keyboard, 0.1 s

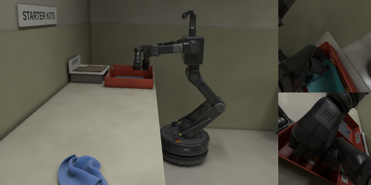R 14 541 2616, 0 100 7, -1 7 -100, 15, tips 15 34 124, 21 66 125, 4 63 125, -12 59 122, -27 62 109. L 106 540 2614, 0 100 0, -1 0 -100, 22, tips 15 -28 124, 21 -66 125, 4 -65 125, -12 -66 122, -27 -68 109. Base. Camera 602, 1 29 96, 100 -4 0

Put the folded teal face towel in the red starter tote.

R> r3 x1 L> r5
